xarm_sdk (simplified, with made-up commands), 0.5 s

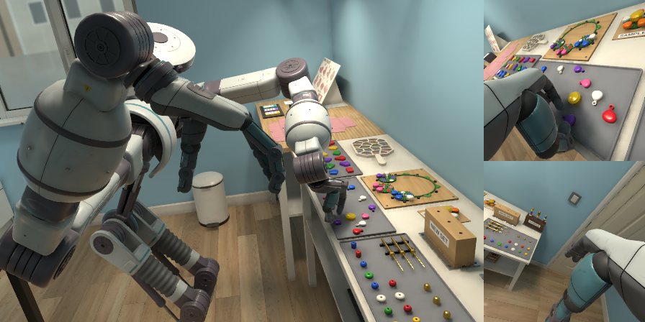R 476 -703 1299, 0 0 -100, 100 0 0, 119, tips 21 -14 152, 30 130 154, 6 130 155. L 659 -126 876, -1 0 -100, -42 -91 0, 14, tips 24 -34 133, 26 -82 136, 8 -55 93. Camera 611 -1231 1546, -19 91 -37, 98 15 -13
right.set_servo_cartesian([475.5, -702.7, 1299.5, 179.8, 0.0, 90.0])
right.set_gripper_position(850)
right.move_thumb(21.3, -13.6, 151.9)
right.move_index(29.9, 129.6, 153.6)
right.move_middle(5.7, 130.3, 154.5)
left.set_servo_cartesian([659.1, -126.0, 875.8, -179.9, 0.4, -24.5])
left.set_gripper_position(98)
left.move_thumb(23.7, -34.3, 133.3)
left.move_index(25.7, -82.3, 135.8)
left.move_middle(8.4, -54.7, 92.8)

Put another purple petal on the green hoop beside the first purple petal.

right.set_servo_cartesian([475.4, -702.4, 1299.6, 179.8, 0.0, 90.0])
right.move_thumb(21.2, -13.5, 151.9)
right.move_index(30.0, 129.5, 153.6)
right.move_middle(5.7, 130.2, 154.5)
left.set_servo_cartesian([662.0, -127.7, 856.9, -179.6, 0.1, -25.1])
left.set_gripper_position(40)
left.move_thumb(24.7, -39.3, 133.3)
left.move_index(26.8, -75.2, 135.8)
left.move_middle(8.4, -54.7, 92.9)
